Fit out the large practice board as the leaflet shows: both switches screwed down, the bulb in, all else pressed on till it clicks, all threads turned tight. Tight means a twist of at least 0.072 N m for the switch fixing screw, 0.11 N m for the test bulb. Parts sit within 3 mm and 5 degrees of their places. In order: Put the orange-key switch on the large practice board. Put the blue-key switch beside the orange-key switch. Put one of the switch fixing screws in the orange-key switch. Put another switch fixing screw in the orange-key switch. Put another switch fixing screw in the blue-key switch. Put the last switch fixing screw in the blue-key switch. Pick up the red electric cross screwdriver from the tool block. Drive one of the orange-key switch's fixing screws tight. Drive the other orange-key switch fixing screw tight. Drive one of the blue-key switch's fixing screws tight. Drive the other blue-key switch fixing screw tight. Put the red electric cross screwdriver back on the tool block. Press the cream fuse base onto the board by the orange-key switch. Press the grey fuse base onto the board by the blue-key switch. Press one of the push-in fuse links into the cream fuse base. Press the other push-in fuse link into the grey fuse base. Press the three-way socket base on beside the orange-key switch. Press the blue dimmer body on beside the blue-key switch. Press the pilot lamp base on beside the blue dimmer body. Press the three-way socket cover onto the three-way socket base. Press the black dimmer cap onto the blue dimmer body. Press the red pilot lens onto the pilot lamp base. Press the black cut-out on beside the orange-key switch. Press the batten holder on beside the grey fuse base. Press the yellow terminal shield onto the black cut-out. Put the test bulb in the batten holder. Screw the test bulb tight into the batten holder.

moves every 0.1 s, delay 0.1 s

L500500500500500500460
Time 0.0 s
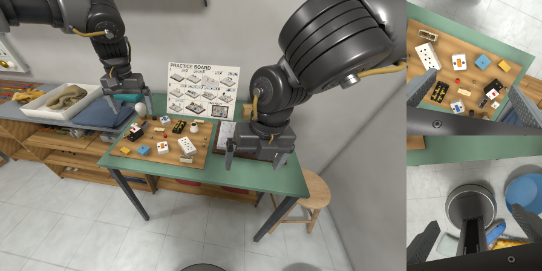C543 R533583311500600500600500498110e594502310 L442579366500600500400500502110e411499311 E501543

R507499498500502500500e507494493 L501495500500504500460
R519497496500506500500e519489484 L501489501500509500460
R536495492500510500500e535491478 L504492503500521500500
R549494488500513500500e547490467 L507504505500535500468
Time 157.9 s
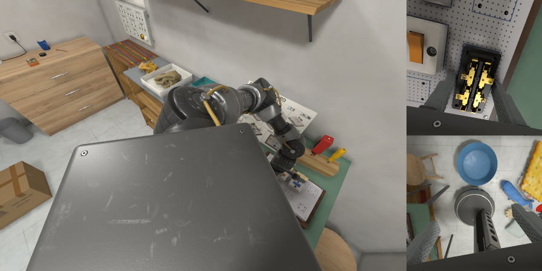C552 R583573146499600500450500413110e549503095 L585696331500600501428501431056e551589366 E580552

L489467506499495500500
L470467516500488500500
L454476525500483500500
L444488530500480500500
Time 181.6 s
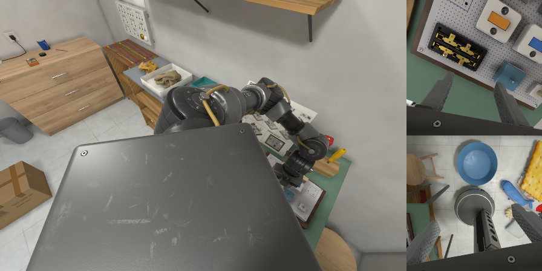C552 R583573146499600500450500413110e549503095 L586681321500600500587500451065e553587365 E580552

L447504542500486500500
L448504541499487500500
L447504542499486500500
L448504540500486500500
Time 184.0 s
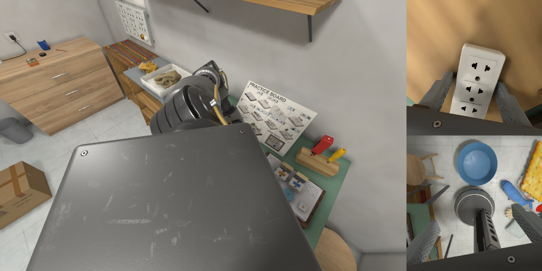C552 R583573146499600500450500413110e549503095 L537702360500600500600500494065e508584387 E580552

L499500500500500500460
L499499500500500500460
L500499500500500500490
L501500500500500500490
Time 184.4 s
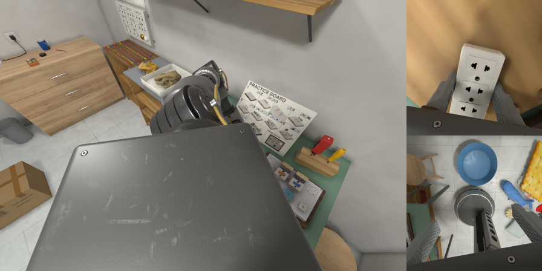C552 R583573146499600500450500413110e549503095 L537702360500600500600500494052e507584387 E580552

L500500500500500500490
hold
hold
L500500500
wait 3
L501488499
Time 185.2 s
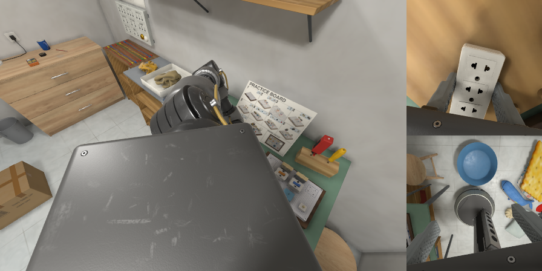C552 R583573146499600500450500413110e549503095 L537702360500600500600500494052e507584387 E580552

L504477497500498500500
L517471490500491500500
L532470481500484500500
L543476474500479501500
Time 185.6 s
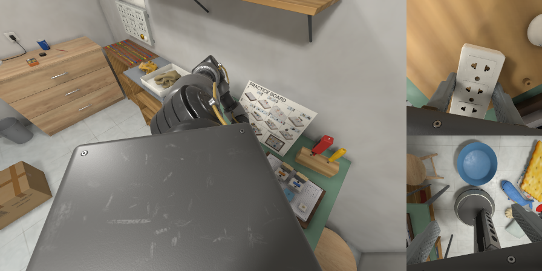C552 R583573146500600500450500413110e549503095 L542693357500600500600500502052e507580388 E580552

L548482471500477501500
L550486470500475501500
L549488471500475500500e546509482
L549489470500475500500
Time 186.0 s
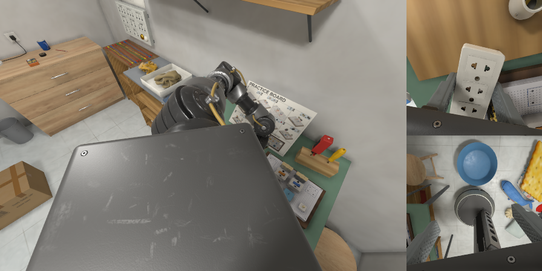C552 R583573146499600500450500413110e549503095 L561685346500600500594500535052e521584384 E580552

L547491470500476500500
L542498473500478500500
L537506477500481500500
L524512486500488500500
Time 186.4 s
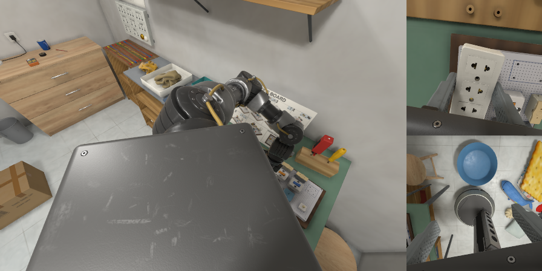C552 R583573146500600500450500413110e549502095 L580683334500600499577501564052e540587374 E580552

L509515495
L501511500
hold
L499500500
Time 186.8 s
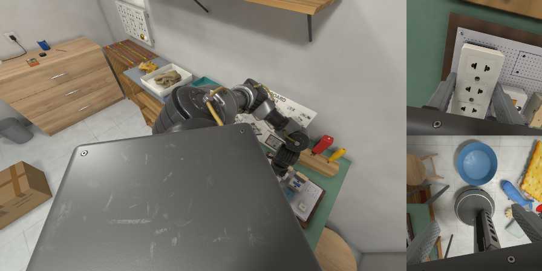C552 R583573146499600500450500413110e549502095 L585688331500600499572501570052e545592369 E580552

hold
hold
hold
L500501500
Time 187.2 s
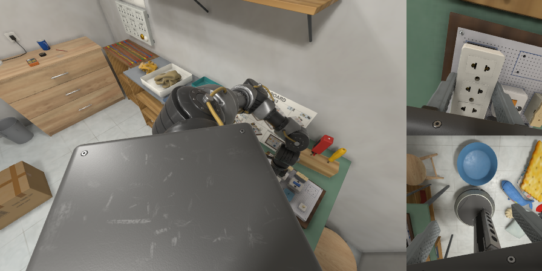C552 R583573146499600500450500413110e549502095 L585688331500600500572500569052e545592369 E580552

L500503500500499500500
L500505500
L500505500
L500505500
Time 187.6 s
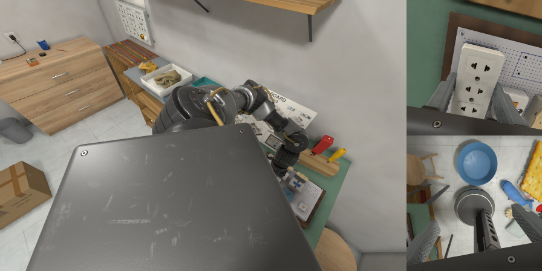C552 R583573146499600500450500413110e549502095 L585689331500600500571501570052e545592368 E580552

L501505499
L501505500
L500505500
L499505500
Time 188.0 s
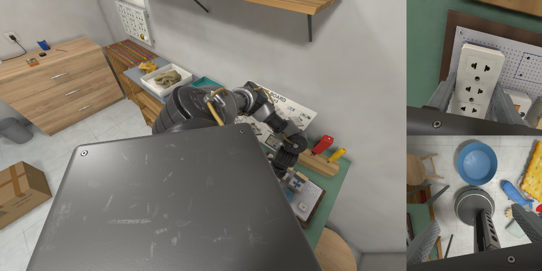C552 R583573146499600500450500413110e549502095 L585691331500600500571501570052e545593368 E580552

L500505500
L500505500
L500506500
L500508500500500500500
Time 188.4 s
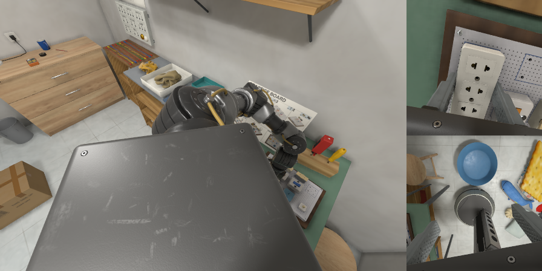C552 R583573146500600500450500413110e549503095 L585693331500600500571500570052e545594367 E580552

L500510500
L500512500
L500514500
L501501501
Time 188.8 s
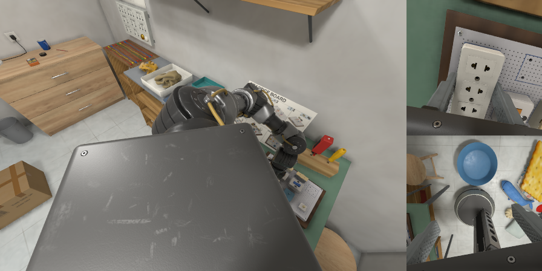C552 R583573147500600500450500413110e550503096 L586693332500600500571500570052e546595367 E580552

L501501500
hold
hold
hold
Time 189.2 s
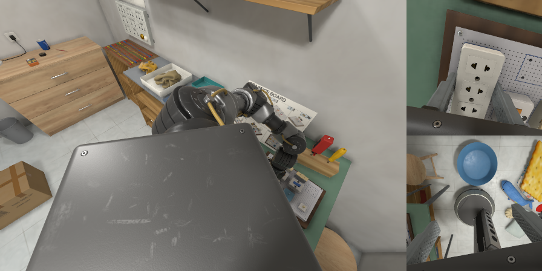C552 R583572146499600500450500413110e549502095 L585693331500600500571500570052e545595367 E580552

hold
L501500499
L501499499
hold
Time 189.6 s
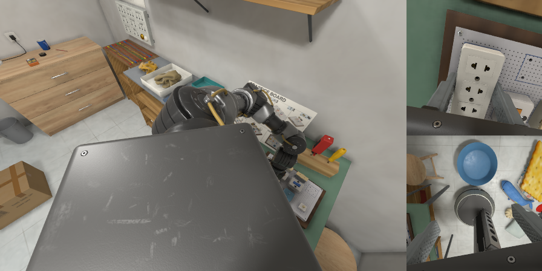C552 R583573146500600500450500413110e549502095 L585693331500600500571500570052e545595367 E580552

hold
L501499499500500500510
L501499499500500500507
L500499500
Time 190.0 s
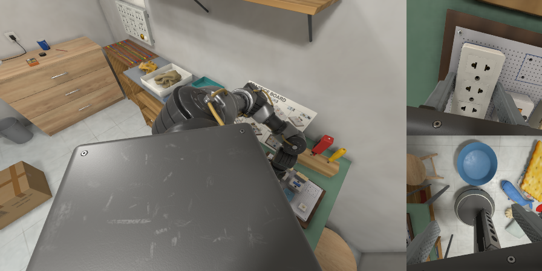C552 R583572146499600500450500413110e549502095 L585693331500600500571500570062e545595367 E580552

hold
L499498501
L499487500
L498475503
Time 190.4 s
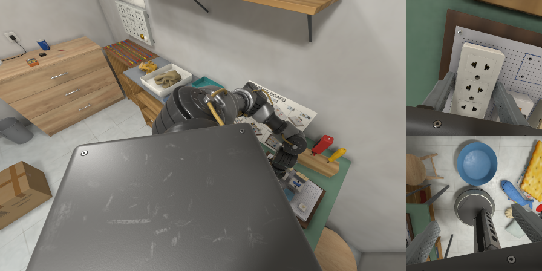C552 R583573146499600500450500413110e549502095 L585692331500600500571500570059e545594367 E580552

L490470519
L481471537
L472482551
L468495557499500500479
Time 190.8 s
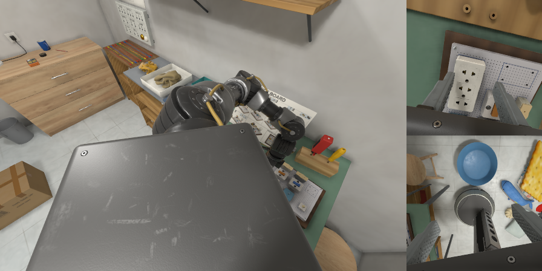C552 R583573146499600500450500413110e548503095 L579680342500600500571500570059e539587375 E580552

L466502560
L466503560e458480521
L468503558
L468502558
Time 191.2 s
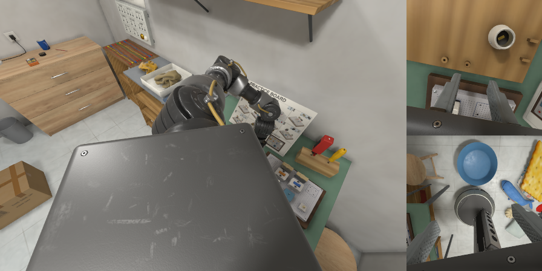C552 R583572146500600500450500413110e549503095 L566681366500600499571500570038e521579385 E580552

L467503559
L467503559
L467503559
L467503560
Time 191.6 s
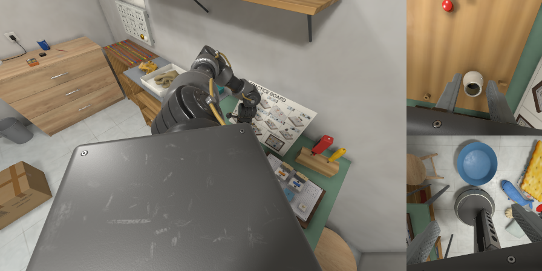C552 R583573146499600500450500413110e549503095 L552682391500600499571501570038e507573390 E580552

L468503559
L467502559
L468503559
L468505559
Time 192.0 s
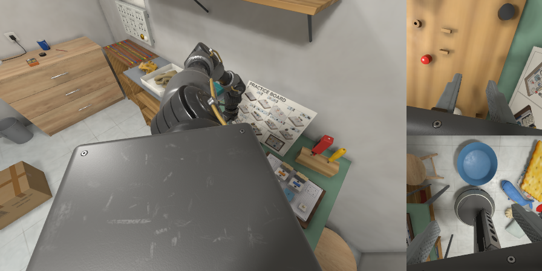C552 R583573146499600500450500413110e549503095 L538683416500600499571501570038e501571391 E580552

L472512551
L476519543e527531488
L485521527e528532486
L495518513
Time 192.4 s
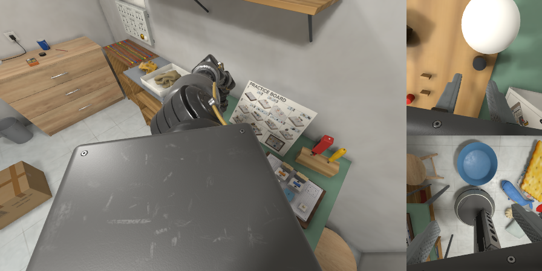C552 R583572146500600500450500413110e549503095 L527689436500600499572501570038e507580388 E580552

L499513502
hold
L500501500
hold
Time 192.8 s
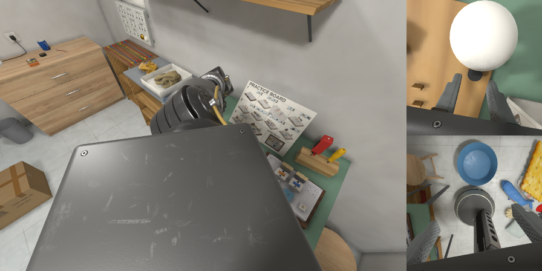C552 R583573146499600500450500413110e549503095 L526693438500600499571500570038e513588384 E580552

hold
L500508500
L500515501
L500519501e510533481
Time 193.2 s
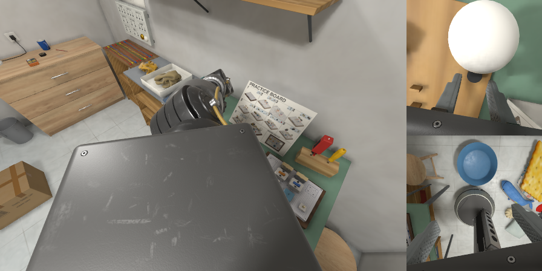C552 R583573146499600500450500413110e549503095 L526695438500600499571500570038e514590383 E580552

L500517502501500500500e502530482
L499514501
L500511499
L500506499500500500500
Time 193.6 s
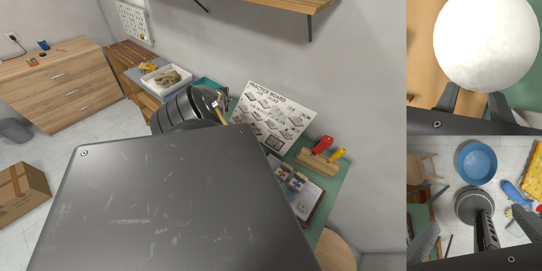C552 R583573146499600500450500413110e549503095 L526702438500600500571500570038e516602376 E580552

hold
hold
L500500501500500500462
hold
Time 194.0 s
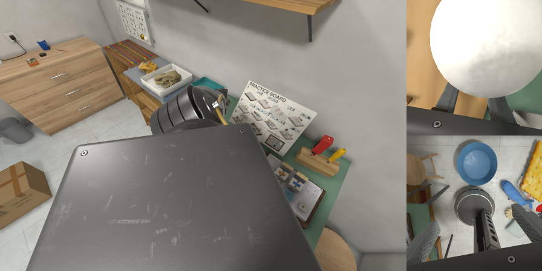C552 R583573146499600500450500413110e549503095 L526703438500600500571500570038e515604375 E580552

hold
hold
hold
hold
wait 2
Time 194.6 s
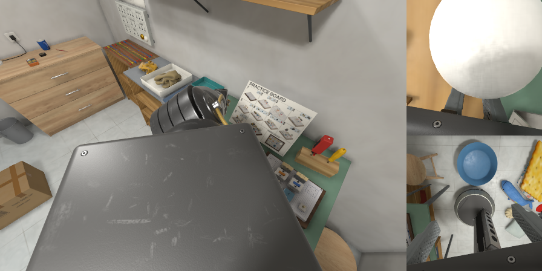C552 R583573146499600500450500413110e549503095 L526703438500600500571500570024e514604375 E580552

L499500500
hold
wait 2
L500490502e502471517
L500479501e500450529
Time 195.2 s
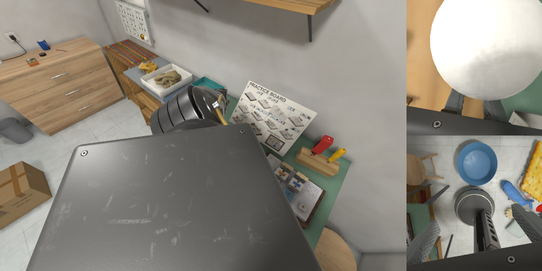C552 R583573146499600500450500413110e549503095 L526703438500600500571500570024e514604375 E580552

L503471494e492440532
L511470480e483444525
L518468470
L526475457
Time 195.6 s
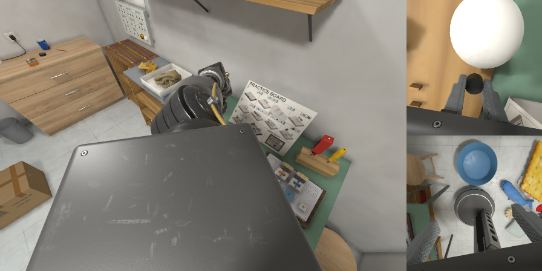C552 R583573146499600500450500413110e549502095 L528693435500600500571500570024e510581387 E580552

L532486447
L537492443
L538494441
L536495442
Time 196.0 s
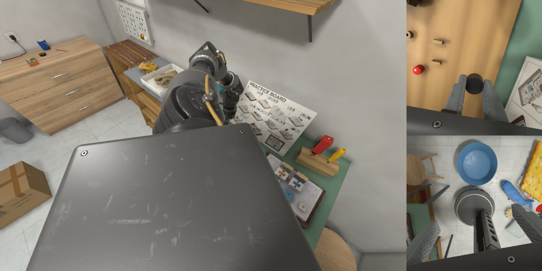C552 R583573146499600500450500413110e549503095 L540685415500600500572500570024e506570391 E580552

L536495441
L536495441
L536495441e528505494
L537495441e532505492
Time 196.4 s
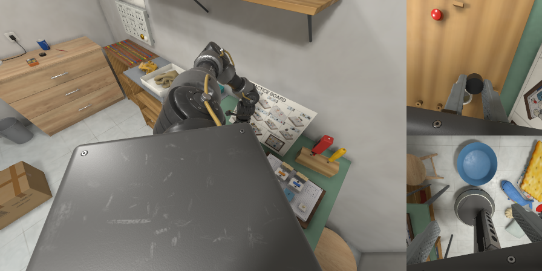C552 R583573146499600500450500413110e549503095 L555683391500600500571500570024e511571390 E580552

L536494442e535508489
L537494441e540510485
L536495442e542510482
L536495442e545511478
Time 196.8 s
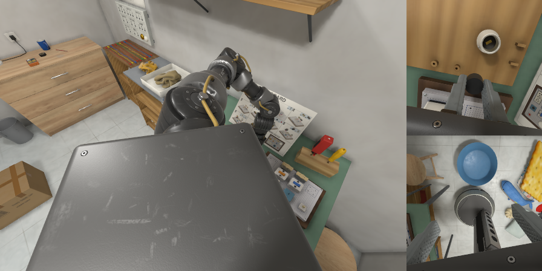C552 R583573146499600500450500413110e549503095 L570681366500600500571500570024e526574385 E580552

L536495442e546510474
L536495442e547509470
L535495442e547507466
L535495442e547504462
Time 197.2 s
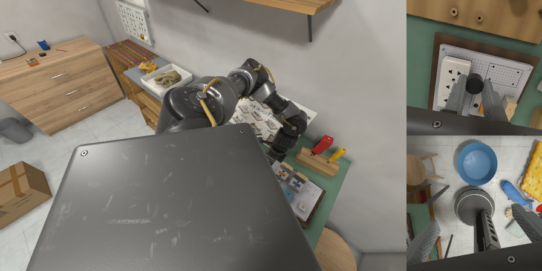C552 R583573146500600500450500413110e549503095 L586679341500600500571500570024e545578375 E580552

L535497443e545504458
L532504448e539508456
L527512456
L517518473
